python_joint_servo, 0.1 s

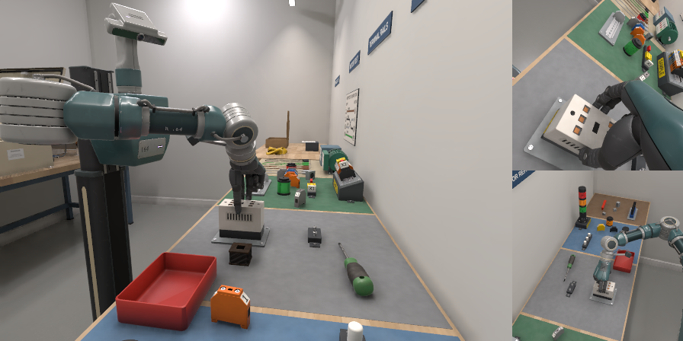R joints 95 57 -98 103 123 -65 -60, 472 -128 86, 0 0 -100, -13 99 0, 57, tips 15 10 124, 24 82 126, 6 82 125, -10 42 56, -22 42 51. Torso joints 593. Base. Camera 713 -770 302, -30 94 -19, 95 30 0
arm.servo_j([1.652, 1.000, -1.707, 1.800, 2.145, -1.126, -1.054])
arm.gripper.move(0.057)
arm.move_thumb(0.015, 0.010, 0.124)
arm.move_index(0.024, 0.082, 0.126)
arm.move_middle(0.006, 0.082, 0.125)
arm.move_ring(-0.010, 0.042, 0.056)
arm.move_little(-0.022, 0.042, 0.051)
torso.move(0.593)
base.move(0.000, 0.000, 0.000)

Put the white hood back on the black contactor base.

arm.servo_j([1.686, 1.000, -1.678, 1.801, 2.163, -1.169, -1.024])
arm.gripper.move(0.063)
arm.move_thumb(0.015, 0.005, 0.124)
arm.move_index(0.024, 0.087, 0.126)
arm.move_middle(0.006, 0.087, 0.125)
arm.move_ring(-0.010, 0.042, 0.057)
arm.move_little(-0.022, 0.041, 0.052)
